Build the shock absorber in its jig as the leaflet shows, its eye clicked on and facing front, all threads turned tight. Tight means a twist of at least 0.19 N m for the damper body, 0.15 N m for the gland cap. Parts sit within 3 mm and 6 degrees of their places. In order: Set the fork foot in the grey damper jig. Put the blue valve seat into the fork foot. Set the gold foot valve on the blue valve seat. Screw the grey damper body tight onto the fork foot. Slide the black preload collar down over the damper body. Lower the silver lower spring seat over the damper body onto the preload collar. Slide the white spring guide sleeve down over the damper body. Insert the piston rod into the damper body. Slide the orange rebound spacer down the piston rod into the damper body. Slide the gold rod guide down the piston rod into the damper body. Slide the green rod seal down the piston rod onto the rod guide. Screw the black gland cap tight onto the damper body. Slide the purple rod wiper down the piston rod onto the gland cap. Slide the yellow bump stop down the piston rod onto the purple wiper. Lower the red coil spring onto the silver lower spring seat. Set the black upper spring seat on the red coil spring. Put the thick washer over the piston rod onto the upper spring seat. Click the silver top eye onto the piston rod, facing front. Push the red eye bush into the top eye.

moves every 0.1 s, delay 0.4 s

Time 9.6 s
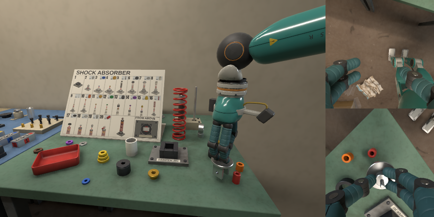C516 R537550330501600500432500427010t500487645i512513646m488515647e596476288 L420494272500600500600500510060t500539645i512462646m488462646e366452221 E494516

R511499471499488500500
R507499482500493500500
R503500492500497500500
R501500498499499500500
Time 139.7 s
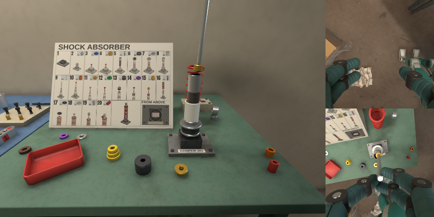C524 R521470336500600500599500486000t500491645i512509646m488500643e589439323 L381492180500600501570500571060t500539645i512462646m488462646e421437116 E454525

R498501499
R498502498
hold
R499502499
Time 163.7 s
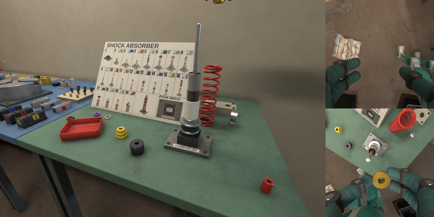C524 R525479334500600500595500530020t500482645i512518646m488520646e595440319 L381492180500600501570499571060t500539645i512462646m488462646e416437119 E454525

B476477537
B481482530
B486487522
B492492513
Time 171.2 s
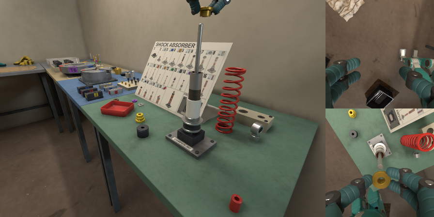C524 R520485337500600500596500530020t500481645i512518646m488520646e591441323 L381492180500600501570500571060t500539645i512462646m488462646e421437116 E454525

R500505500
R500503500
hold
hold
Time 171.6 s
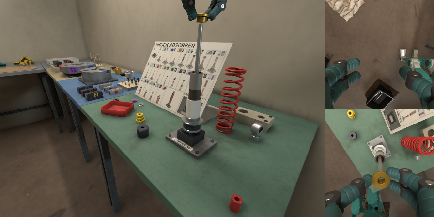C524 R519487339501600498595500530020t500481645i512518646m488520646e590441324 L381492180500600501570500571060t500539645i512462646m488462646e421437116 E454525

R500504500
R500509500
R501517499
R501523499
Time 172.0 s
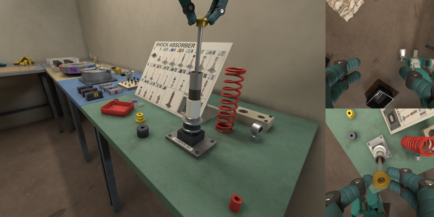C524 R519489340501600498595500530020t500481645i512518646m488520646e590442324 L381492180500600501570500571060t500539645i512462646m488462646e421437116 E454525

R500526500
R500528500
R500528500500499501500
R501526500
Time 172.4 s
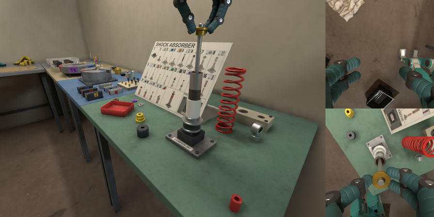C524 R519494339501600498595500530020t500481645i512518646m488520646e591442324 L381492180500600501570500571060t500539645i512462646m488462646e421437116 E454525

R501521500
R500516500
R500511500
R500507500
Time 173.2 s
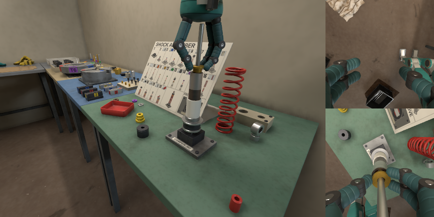C524 R519512340500600498595500530020t500481645i512518646m488520646e591446325 L381492180500600501570500571060t500539645i512462646m488462646e421437116 E454525

Rt500509497i500495499m500493498
Rt500495503i500508503m500508504
Rt500469506i500527506m500527506
Rt500454504i500548502m500546502
Rt500456498
Rt500470494i500526496m500526496
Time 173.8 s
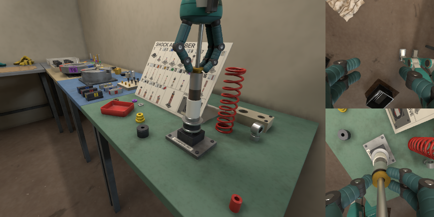C524 R519513340500600498595500530021t500481645i512518646m488520646e591446325 L381492180500600501570500571060t500539645i512462646m488462646e421437116 E454525

Rt500487495i500516495m500516495
Rt500494498
Rt500497499m500506498
Rt500497499
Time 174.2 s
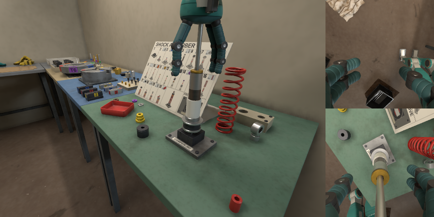C524 R519513340500600498595500530101t500440651i512558651m488558651e591446325 L381492180500600501570500571060t500539645i512462646m488462646e421437116 E454525

Ri500501500
R500497499t500508499i500491500m500491500
R500492499t500512500i500487500m500487500
R500482500t500512500i500488500m500488500
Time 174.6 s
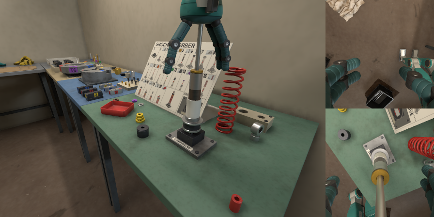C524 R519513340500600498595500530126t500427646i512573647m488573647e591446325 L381492180500600501570500571060t500539645i512462646m488462646e421437116 E454525

R500471501t500509500i500489500m500489500
R500461501t500507500i500488500m500489500
R500455500t500506500i500488500m500489500
R499454499t500506500i500489500m500489500e497490498
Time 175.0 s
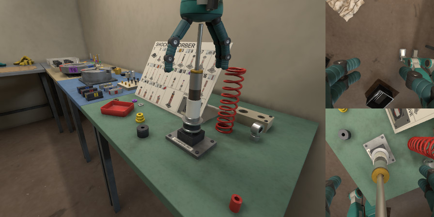C524 R519512339500600498595500530116t500433646i512566647m488566647e591446325 L381492180500600501570500571060t500539645i512462646m488462646e421437116 E454525

R499458500500501499500t500506499i500488494m500489496
R499467500t500507499i500488490m500488492
R500479500500500500500t500508500i500487485m500487486
R500488500t500509497i500489489m500488488
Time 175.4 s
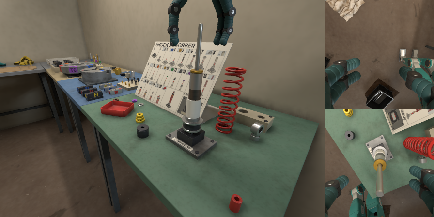C524 R519496340500600499595501530092t500443646i512552647m488553647e592443324 L381492180500600501570500571060t500539645i512462646m488462646e421437116 E454525

Rt500510493i500496493m500491491
Rt500509490i500497498m500497497
Rt500512487i500498500m500498499
Rt500510492i500499500
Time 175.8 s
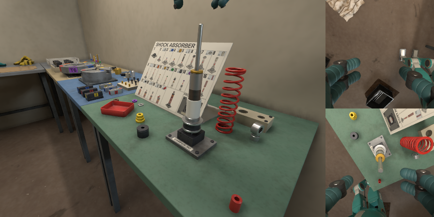C524 R519481339500600499595500530068t500451645i512535637m488537639e590440324 L381492180500600501570500571060t500539645i512462646m488462646e421437116 E454525

R500500500t500503501i500497499m500497499
Rt500495504i500499500m500499500
Rt500500497
Rt500503495
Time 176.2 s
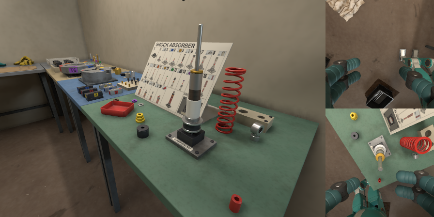C524 R519480339500600499595500530048t500464635i512529631m488529631e589440324 L381492180500600501570500571060t500539645i512462646m488462646e421437116 E454525

B499500501
Rt500499499i500499499m500499499 B491497509
Rt500502500i500500499m500501500 B477493523
Ri500500499m500501500 B463489537
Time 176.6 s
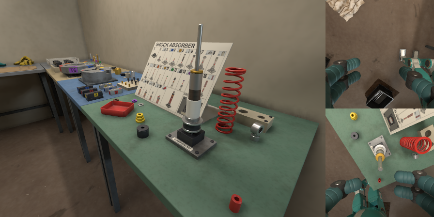C524 R519480339500600499595500530044t500467632i512528631m488528631e589440324 L381492180500600501570500571060t500539645i512462646m488462646e421437116 E454525

Ri500501500m500501500 B453485546
B450484549
Ri500500501 B454485546
B464488536
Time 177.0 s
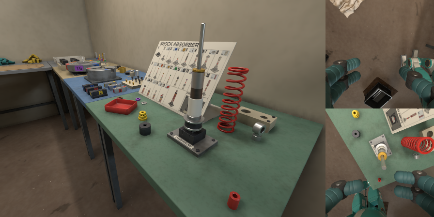C525 R519480339501600498595500530041t500470630i512528630m488528630e590440323 L381492180500600500570499571060t500539645i512462646m488462646e419437118 E454525

B479493522
B493497508
B499497504
B497493508
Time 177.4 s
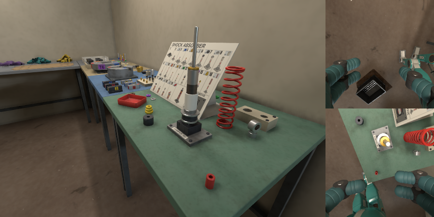C524 R519480339500600499595501530040t500471630i512528630m488528630e588440324 L381492180499600501570500571060t500539645i512462646m488462646e417437119 E454525

B492487515
B487482521
B484477526
B482473531
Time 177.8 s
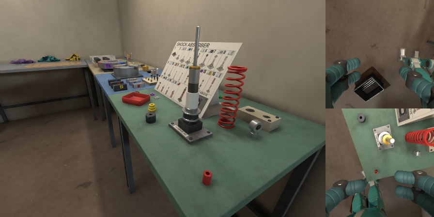C524 R519480339500600499595500530040t500471630i512528631m488528630e590440323 L381492180500600501570499571060t500539645i512462646m488462646e421437116 E454525

B480470535
B478468537
B477466540
B476463542
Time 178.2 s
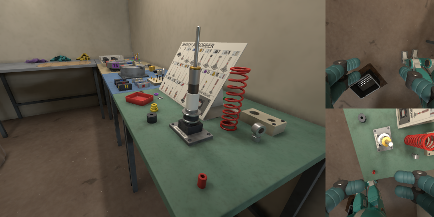C524 R519480339500600499595500530040t500471630i512528631m488528630e589440323 L381492180500600501570499571060t500539645i512462646m488462646e418437117 E454525

B476462543
B476462543
B476463543
B476464542
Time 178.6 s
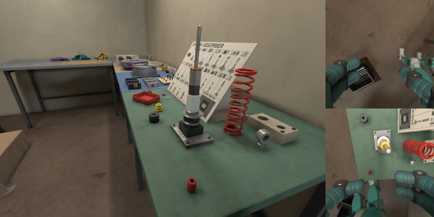C524 R519480339500600499595500530040t500471630i512528631m488528630e589440323 L381492180500600501570499571060t500539645i512462646m488462646e417437118 E454525

B477465541
B479467538
B481470534
B483474530
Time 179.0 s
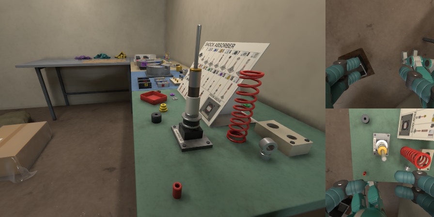C524 R519480339500600499595500530040t500471630i512528631m488528630e589440322 L381492180500600501570500571060t500539645i512462646m488462646e417437118 E454525

B485478526
B488482521
B491487516
B494491511
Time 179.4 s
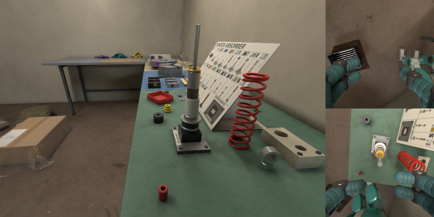C524 R519480339500600499595501530040t500471630i512528631m488528630e589440323 L381492180500600501570500571060t500539645i512462646m488462646e418437117 E454525

hold
hold
hold
hold
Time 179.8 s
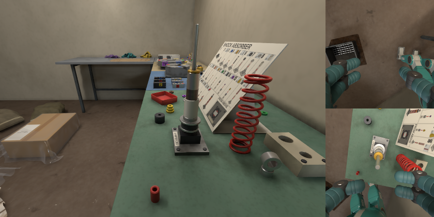C524 R519480339500600499595501530040t500471630i512528631m488528630e589440323 L381492180500600501570500571060t500539645i512462646m488462646e420437117 E454525

hold
hold
hold
hold
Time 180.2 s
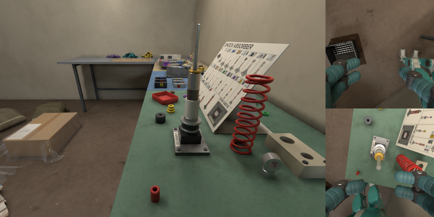C524 R519480339500600499595500530040t500471630i512528631m488528630e590440324 L381492180500600501570500571060t500539645i512462646m488462646e422437116 E454525

R503500506500502500500
R507501514500505500500
R513502526500510500500
R518503537500515500500
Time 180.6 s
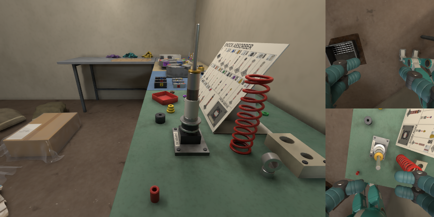C524 R519480339500600499595500530040t500471630i512528631m488528630e589440324 L381492180500600501570500571060t500539645i512462646m488462646e421437116 E454525

R522503545501517500500
R524504548501518499500
R527504546501519499500
R529504542501519500500
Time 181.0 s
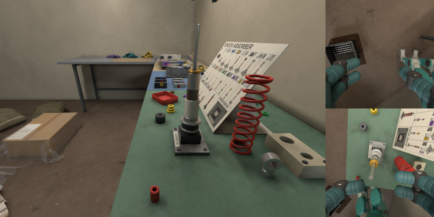C524 R523481348500600498598501519040t500471630i512528631m488528630e590441324 L381492180500600501570500571060t500539645i512462646m488462646e421437116 E454525

R531503536501519500500
R532503531501518499500
R534503526501518499500
R536503523501519500500
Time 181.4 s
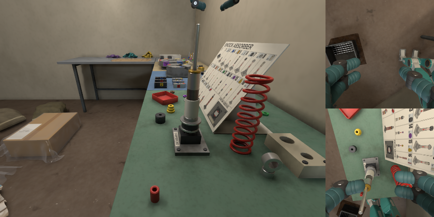C524 R532482366500600499600500495040t500471630i512528631m488528630e591443324 L381492180500600501570500571060t500539645i512462646m488462646e421437116 E454525

R538503521501519500500
R539503518501519499500
R542503513501518499500
R546503507500518500500
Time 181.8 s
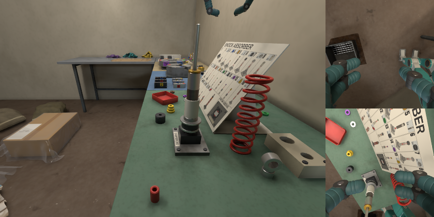C524 R548484381499600499593500464040t500471630i512528631m488528630e591444324 L381492180500600501570500571060t500539645i512462646m488462646e421437116 E454525

R549504500500518500500
R551507495501518499500
R549517494501517499500
R544529494500516500500
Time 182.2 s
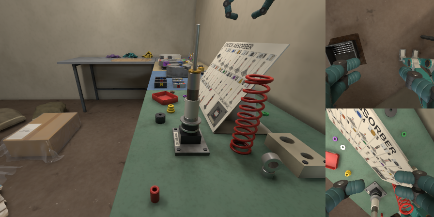C524 R566485388500600500579500439040t500471630i512528631m488528630e594444322 L381492180500600501570500571060t500539645i512462646m488462646e421437116 E454525

R536540495500513500500
R529546497500509500500
R522550497500507500500e506504496
R517552497500506499500e504508499
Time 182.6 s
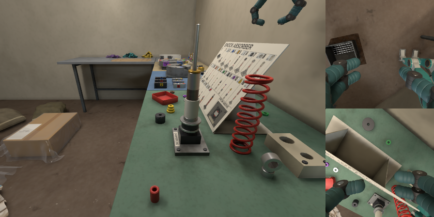C524 R587491387500600500560500420040t500471630i512528631m488528630e603444316 L381492180500600501570500571060t500539645i512462646m488462646e421437116 E454525

R510553499e498507504
R505555500501501500500
R503556499
R501554499
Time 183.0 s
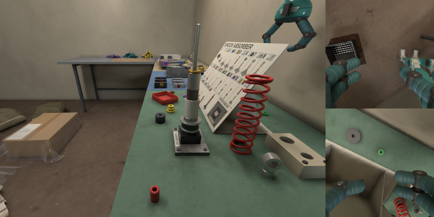C524 R598509385500600500549500413040t500471630i512528631m488528630e608445312 L381492180500600501570500571060t500539645i512462646m488462646e421437116 E454525

R500551499500499500500
R500546500
R500533500
R500520500
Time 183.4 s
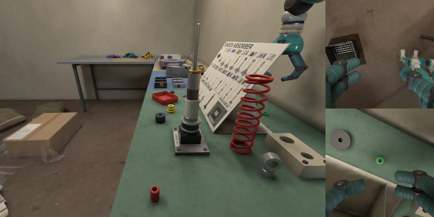C524 R601536385500600500546500411040t500471630i512528631m488528630e605448316 L381492180500600501570500571060t500539645i512462646m488462646e421437116 E454525

R501509499
hold
hold
hold
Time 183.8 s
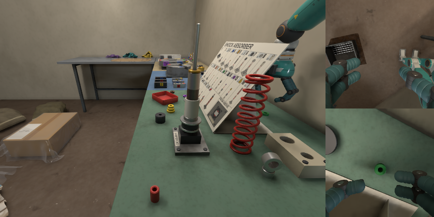C524 R601552385500600500547500411040t500471630i512528631m488528630e599454322 L381492180500600501570500571060t500539645i512462646m488462646e421437116 E454525

R499503500
R499508500
R499516500
R498521500
R498524500
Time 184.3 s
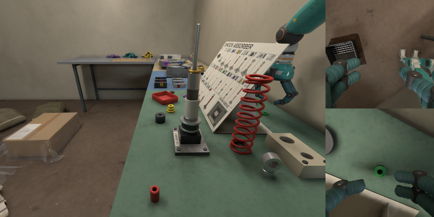C524 R601554385500600500546500411040t500471630i512528631m488528630e599455323 L381492180500600501570500571060t500539645i512462646m488462646e421437116 E454525

R498523500
R498517500
R499510500
R500505500
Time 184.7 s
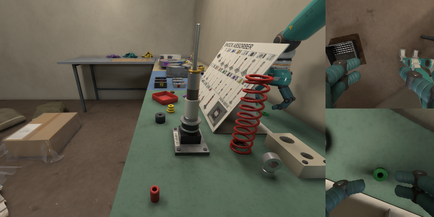C524 R601561385500600500546500411040t500471630i512528631m488528630e597458325 L381492180500600501570500571060t500539645i512462646m488462646e421437116 E454525

hold
hold
Rt500499500
Rt500504500i500496500m500496500
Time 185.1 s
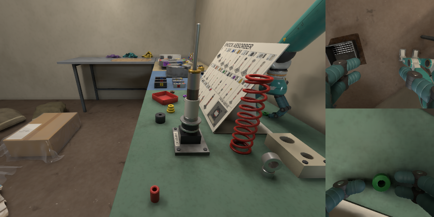C524 R600568385500600500546500411040t500471630i512528631m488528630e594463327 L381492180500600501570500571060t500539645i512462646m488462646e421437116 E454525

Rt500505500i500495500m500495500
Ri500495500
R500501500i500495500m500495500
Rt500502500i500495500m500495500
Rt500502500i500495500m500495500
Rt500503500i500495500m500495500
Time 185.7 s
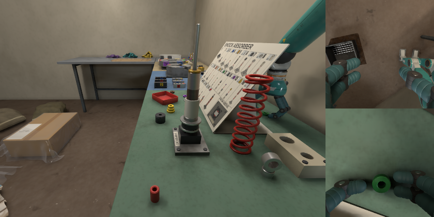C524 R600569385500600500546500411035t500474630i512525631m488526630e594463327 L381492180500600501570500571060t500539645i512462646m488462646e421437116 E454525

Rt500503500i500495500m500495500
R500501500t500504500i500495500m500495500
Rt500504500i500495500m500495500
Rt500500499i500499500m500499500
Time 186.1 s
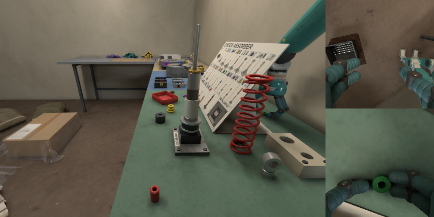C524 R600569385500600500546500411026t500477629i512520631m488520630e594464327 L381492180500600501570500571060t500539645i512462646m488462646e421437116 E454525

Rt500502499i500499499m500499499
Rt500503498i500498498m500498498
hold
Rt500505499i500496499m500496499
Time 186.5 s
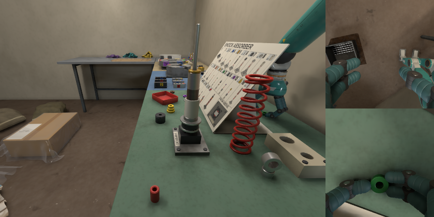C524 R600569385500600500546500411019t500479630i512515631m488516631e594464327 L381492180500600501570500571060t500539645i512462646m488462646e421437116 E454525

Rt500504499
hold
R500500500
R500495500
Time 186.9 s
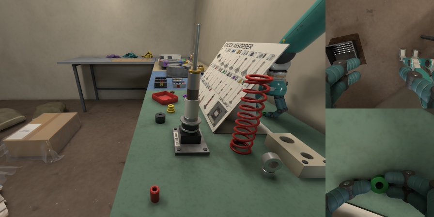C524 R600569385500600500546500411019t500480629i512515630m488516630e594464327 L381492180500600501570500571060t500539645i512462646m488462646e421437116 E454525

R500486500
R500471501
R499460500
R499451500
R498447501
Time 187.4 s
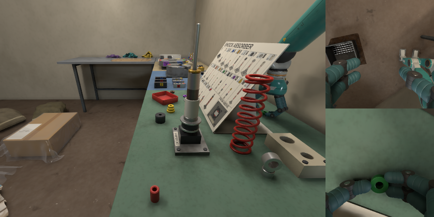C524 R600568385500600500546500411018t500480629i512514631m488515631e594463327 L381492180500600501570500571060t500539645i512462646m488462646e421437116 E454525

R497446501
R494447501499501500500
R491447502
R489447502
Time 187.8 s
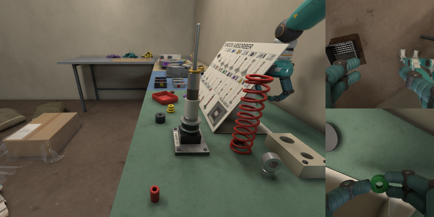C524 R600549385500600501547500412018t500480629i512514631m488515631e600454322 L381492180500600501570500571060t500539645i512462646m488462646e421437116 E454525

R488447502
R488447502
R487447503
R485449503
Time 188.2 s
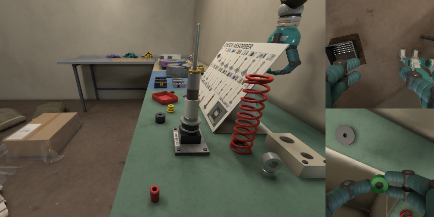C524 R597525386500600500546500411018t500480629i512514631m488515631e605447315 L381492180500600501570500571060t500539645i512462646m488462646e421437116 E454525

R476454503
R466461504500500500500
R456473506
R449485506
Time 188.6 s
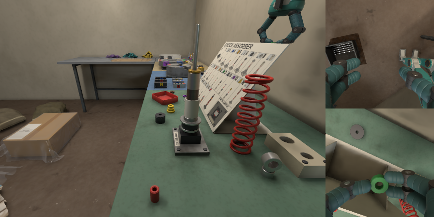C524 R592501386500600500547500411018t500480629i512514631m488515631e606444313 L381492180500600501570500571060t500539645i512462646m488462646e421437116 E454525

R446492502
R446494497e479497512
R448495489
R449494482
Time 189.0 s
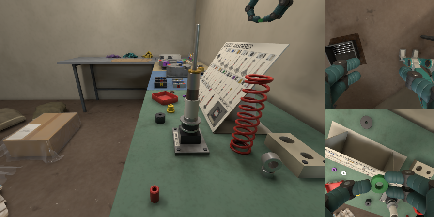C524 R576486388500600500547500412018t500480629i512514631m488515631e600444318 L381492180500600501570500571060t500539645i512462646m488462646e421437116 E454525

R451496476500500501500
R452495474
R456494469
R461494463
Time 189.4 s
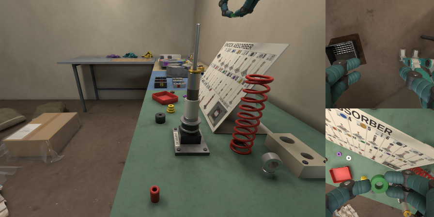C524 R553484385501600500547499412018t500480629i512514631m488515631e592444324 L381492180500600501570500571060t500539645i512462646m488462646e421437116 E454525

R467494457
R472496454
R475502453
R476508454
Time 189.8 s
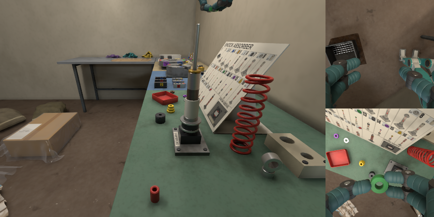C524 R533481372500600500547500412018t500480629i512514631m488515631e588443326 L381492180500600501570500571060t500539645i512462646m488462646e421437116 E454525

R478514458499500501500e499497499
R482518464
R489517477
R495515490
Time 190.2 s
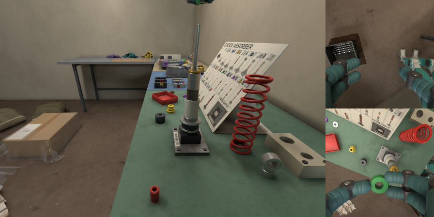C524 R521481352501600500547500412018t500480629i512514631m488515631e587442326 L381492180500600501570500571060t500539645i512462646m488462646e421437116 E454525

R498509498
R500503500
hold
hold
